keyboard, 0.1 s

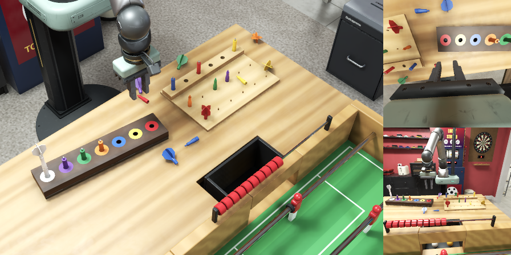R -121 1002 984, 0 100 0, -79 0 -62, 28. Base. Camera 1130, 1 76 65, 100 -1 0

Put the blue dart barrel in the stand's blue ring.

> d17 f1 w21 q1
